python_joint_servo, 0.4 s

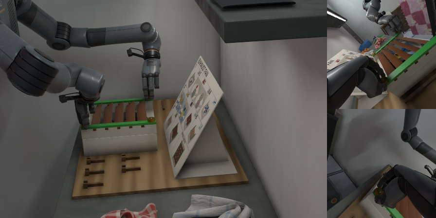R joints 48 56 -85 128 76 -32 -34, 317 19 137, -3 16 -99, -25 95 17, 19, tips 16 25 124, 25 61 125, 6 60 125, -13 40 67. L joints 25 40 -16 78 89 -87 -82, 543 250 133, 0 -15 -99, 8 98 -15, 13, tips 16 -32 123, 25 -65 124, 6 -59 124, -14 -43 56. Torso joints 799. Base. Camera 497 -1497 741, 5 93 -36, 100 -8 -5
right.servo_j([0.839, 0.984, -1.491, 2.238, 1.327, -0.557, -0.591])
right.gripper.move(0.019)
right.move_thumb(0.016, 0.025, 0.124)
right.move_index(0.025, 0.061, 0.125)
right.move_middle(0.006, 0.060, 0.125)
right.move_ring(-0.013, 0.040, 0.067)
left.servo_j([0.432, 0.691, -0.284, 1.369, 1.558, -1.522, -1.436])
left.gripper.move(0.013)
left.move_thumb(0.016, -0.032, 0.123)
left.move_index(0.025, -0.065, 0.124)
left.move_middle(0.006, -0.059, 0.124)
left.move_ring(-0.014, -0.043, 0.056)
torso.move(0.799)
base.move(0.000, 0.000, 0.000)

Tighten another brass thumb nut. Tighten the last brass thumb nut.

right.servo_j([0.837, 0.987, -1.493, 2.242, 1.318, -0.557, -0.586])
right.gripper.move(0.000)
right.move_thumb(0.021, 0.064, 0.108)
right.move_index(0.023, 0.042, 0.117)
right.move_middle(0.006, 0.044, 0.116)
right.move_ring(-0.013, 0.040, 0.063)
left.servo_j([0.500, 0.680, -0.325, 1.292, 1.576, -1.619, -1.552])
left.gripper.move(0.000)
left.move_thumb(0.020, -0.063, 0.109)
left.move_index(0.024, -0.047, 0.118)
left.move_middle(0.006, -0.044, 0.116)
left.move_ring(-0.013, -0.042, 0.056)
